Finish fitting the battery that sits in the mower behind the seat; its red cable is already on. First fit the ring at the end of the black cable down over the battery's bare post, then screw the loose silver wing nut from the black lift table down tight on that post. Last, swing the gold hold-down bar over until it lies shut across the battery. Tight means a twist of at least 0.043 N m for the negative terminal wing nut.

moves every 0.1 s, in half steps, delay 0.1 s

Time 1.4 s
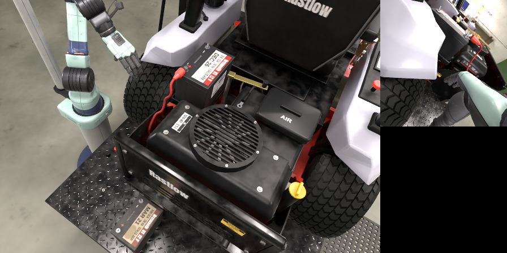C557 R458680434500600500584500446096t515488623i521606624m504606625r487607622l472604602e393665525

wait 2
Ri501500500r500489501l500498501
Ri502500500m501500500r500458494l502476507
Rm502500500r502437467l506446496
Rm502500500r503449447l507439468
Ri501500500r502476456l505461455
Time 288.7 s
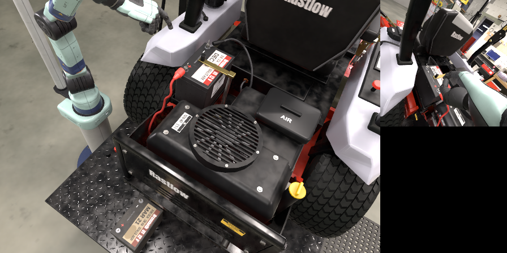C557 R483624411513599511598486512000t533578594i529610621m505540564r491538558l478537554e400645445

hold
R500500500t499493508i499499501m500499505r500499501
Rt497471524i496498502m500500522r500495511l501498504
Rt491443532i494496503m499526553r498508545l501498527
Rt487428522i494496502m499559555r497541561l498521550
Rt486439507m499558536r496569549l493560545
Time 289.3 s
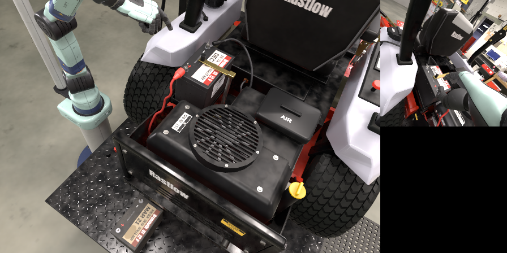C557 R483624411513599511598486512022t528540623i524608623m505548604r491535588l480533571e401645445

Rt490461497m500538510r497557520l493567521
Rt494481496m500519500r501530501l497543500
Rr501513497l499518494
Rl500507496
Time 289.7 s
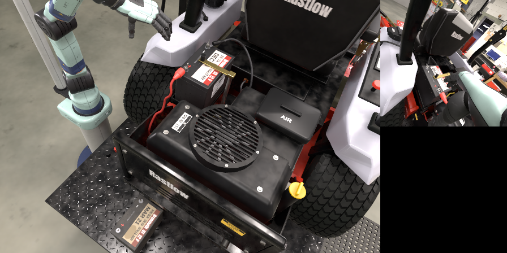C557 R483624411513599511598486512096t516489624i521605624m504602626r487600623l472599605e401645445

Rr500505499
hold
hold
hold
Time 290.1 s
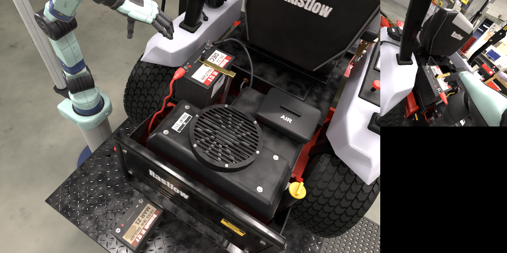C557 R483624411513599511598486512096t515488623i521605624m504606626r488607621l473602604e401645445

hold
hold
hold
hold
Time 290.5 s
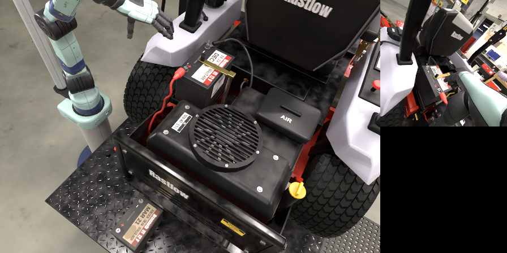C557 R483624411513599511598486512096t515488623i521605624m504606626r488607621l473602604e401645445

hold
hold
hold
hold
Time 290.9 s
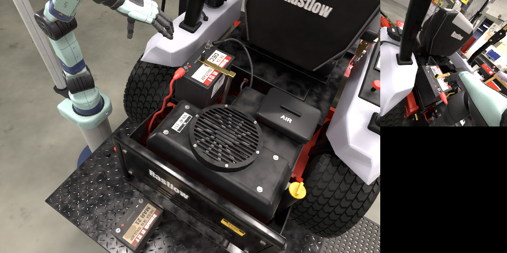C557 R483624411513599511598486512096t515488623i521605624m504606626r488607621l473602604e401645445

done
